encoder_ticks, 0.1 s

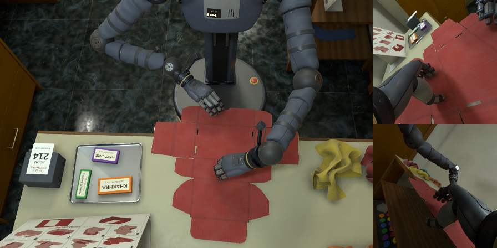R joints 18 50 -64 133 -17 -27 56, 385 -13 15, 42 48 -77, 51 58 64, 60, tips 15 10 124, 21 84 126, 4 84 125, -12 85 122, -27 87 109. L joints 61 15 -48 59 79 -80 -58, 625 55 17, 0 0 -100, -5 100 0, 59, tips 15 -9 124, 21 -83 125, 4 -83 125, -12 -85 122, -27 -87 109. Torso joints 614. Base. Camera 1015 6 1218, -42 -9 -90, -7 100 -7
2257,2618,1321,3559,1858,1746,2688,60,15,10,124,21,84,126,4,84,125,-12,85,122,-27,87,109,2742,2218,1505,2714,2952,1136,1386,59,15,-9,124,21,-83,125,4,-83,125,-12,-85,122,-27,-87,109,614,0,0,2048

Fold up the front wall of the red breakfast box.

2332,2603,1307,3546,1925,1721,2673,60,15,9,124,21,84,125,4,84,125,-12,85,122,-27,87,109,2736,2207,1501,2681,2946,1149,1364,60,15,-9,124,21,-84,126,4,-84,125,-12,-85,122,-27,-87,109,614,0,0,2048
